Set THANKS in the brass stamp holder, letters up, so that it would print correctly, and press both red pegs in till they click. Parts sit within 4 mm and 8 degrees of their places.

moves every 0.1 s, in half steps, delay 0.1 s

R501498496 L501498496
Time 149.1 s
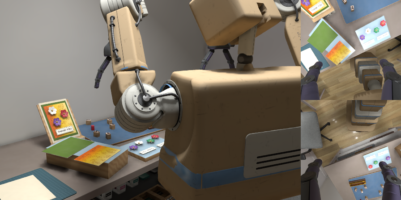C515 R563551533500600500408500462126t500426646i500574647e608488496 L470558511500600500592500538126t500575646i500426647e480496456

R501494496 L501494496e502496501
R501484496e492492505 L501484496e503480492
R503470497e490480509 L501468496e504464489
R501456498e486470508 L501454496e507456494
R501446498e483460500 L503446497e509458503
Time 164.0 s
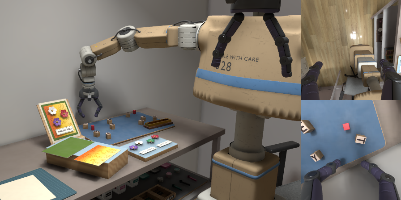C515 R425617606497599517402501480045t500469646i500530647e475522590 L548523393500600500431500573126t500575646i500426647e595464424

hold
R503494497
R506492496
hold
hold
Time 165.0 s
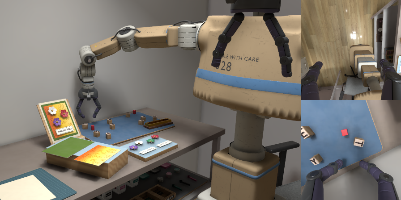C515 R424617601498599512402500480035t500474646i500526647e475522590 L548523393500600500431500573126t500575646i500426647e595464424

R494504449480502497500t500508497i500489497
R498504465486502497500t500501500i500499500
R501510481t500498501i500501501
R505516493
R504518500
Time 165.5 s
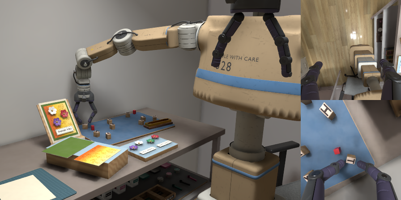C515 R422620591500600500402500482028t500477646i500522646e472525583 L548523393500600500431500573126t500575646i500426647e595464424

R504516500
hold
hold
hold
hold
hold
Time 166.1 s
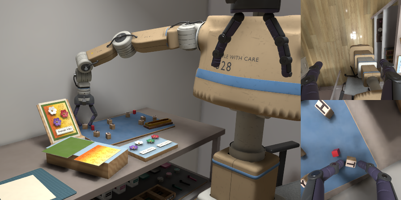C515 R422624591500600500402500482030t500476646i500523647e472528581 L548523393500600500431500573126t500575646i500426647e595464424

R506496500
R506496502
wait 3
Rt500506500i500495500
hold
Rt500506500i500495500
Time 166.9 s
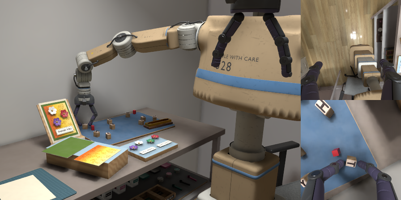C515 R422624592500600500402500482028t500477646i500522647e472528582 L548523393500600500431500573126t500575646i500426647e595464424

Rt500506500i500495500
Rt500503499i500496499
Rt500506497i500491496
Rt500508496i500486494
hold
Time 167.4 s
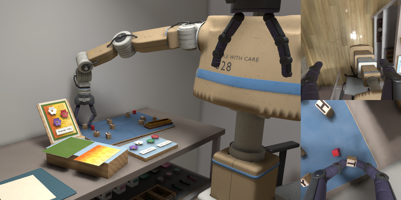C515 R422624592500600500402500482019t500483646i500518646e472528582 L548523393500600500431500573126t500575646i500426647e595464424

Rt500509497i500487496
R507494498
R506488500
R506478500
R520468503500504500500
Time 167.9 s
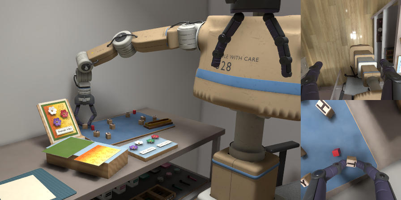C515 R422623592500600500402500482018t500483646i500518646e472527582 L548523393500600500431500573126t500575646i500426647e595464424

R541460509500510500500
R572462518500518500500
R600476524500524500500
R619488529498530499500
R623494531498532499500e594502590
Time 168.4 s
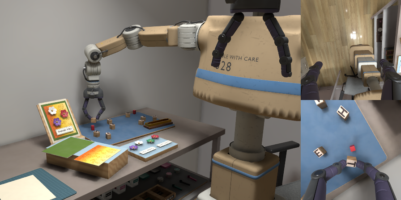C515 R435616595500600501400500494018t500483646i500518646e483520602 L548523393500600500431500573126t500575646i500426647e595464424

R625496531498534499500e599510579
R626500530499534497500e600510565
R625498531499532497500e601504555
R625498531499532497500e607502546
R621496530498532499500e608500536
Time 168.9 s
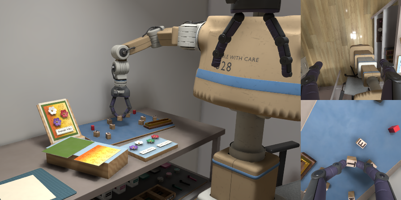C515 R470615604499600500403499526018t500483646i500518646e516521624 L548524393500600500431500573126t500575646i500426647e594464424

R625498531498532499500e609484528
R622498533499532497500e605472516
R622498533499532497500e604460507
R619498529500532500500e591446497
R617500530500532500500e570420490
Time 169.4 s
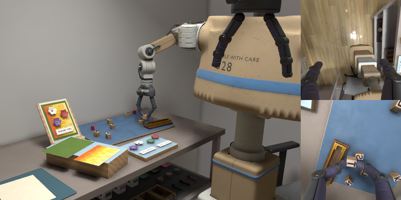C515 R498616611500600500413500550018t500483646i500518646e540516627 L548524393500600500431500573126t500575646i500426647e594464424

R599500526500526500500e531416486
R571502520500518500500e507436488
R538502512500510500500e494466493
R518500504
hold
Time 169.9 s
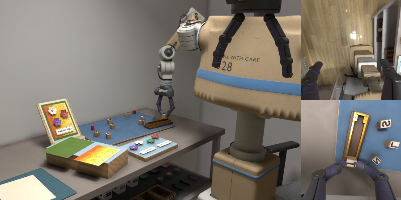C515 R519616616500600501425500566018t500483646i500518646e548500625 L548524393500600500431500573126t500575646i500426647e594464424

hold
hold
R502498501
Rt500510496i500485494
R502502501498504499500i500484494
R502504501498508499500t500511496e487500501
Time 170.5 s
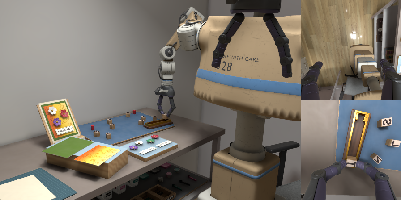C515 R520617616500600500426500567018t500483646i500518646e548499625 L548524393500600500431500573126t500575646i500426647e594464424

R503506503500506500500e487500501
R504508501e489504502
R503510499e492508504
R503510499e490506503
R502508501e489504502
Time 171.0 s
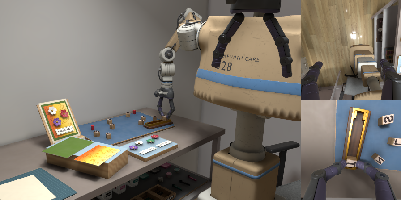C515 R520619617500600500428500569018t500483646i500518646e546500625 L548524393500600500431500573126t500575646i500426647e594464424

R504508501e487502501
Re489500500
R504500501
hold
hold
Rt500506498i500491497e489496500
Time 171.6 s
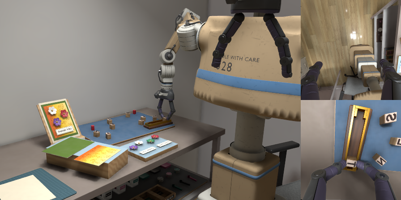C515 R520621617500600500428500569018t500483646i500518646e544501625 L548524393500600500431500573126t500575646i500426647e594464424

R502498501t500501500i500499500
R502496501t500498500i500502500e484492498
Rt500496500i500504500e484490498
R503494499t500490500i500509500e482488497
R503490499t500490500i500509500e484484496
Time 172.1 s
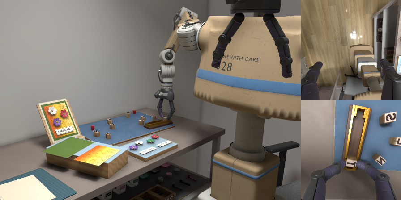C515 R520621617500600500428500569023t500481646i500520646e541499625 L548524393500600500431500573126t500575646i500426647e594464424

R501482498t500494500i500505500e488478493
R499476497499496502500i500502500e484474492
R485474488499478502500e476474491
R466476477500456500500e460482492
R444484462500428500500e443494492
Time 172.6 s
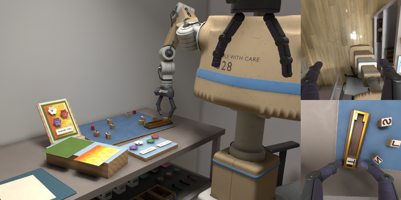C515 R518616616500600500424500565039t500472646i500528647e536493623 L548524393500600500431500573126t500575646i500426647e594464424

R426492451500406500500e427504490
R418496444499396502500e419514487
R416498443499394502500e419518483
R416496443501394503500e427522484
R416498443502394501500
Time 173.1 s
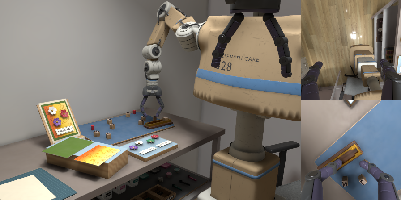C515 R499615604500600500400500490039t500472646i500528647e518494621 L548524393500600500431500573126t500575646i500426647e594464424

R416496443500392500500
R418498444500394500500
R416496445499394502500
R416496443499392502500
R416496443499394502500
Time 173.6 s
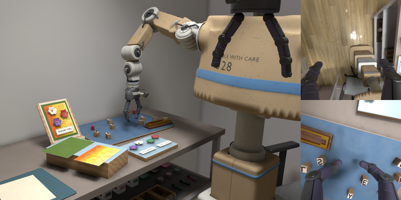C515 R477615590501600500451500413039t500472646i500528647e501502615 L548524393500600500431500573126t500575646i500426647e594464424

R418498446501396503500
R416498445501392503500
R418498444501392503500
R420502445501396503500
R427506449501406503500
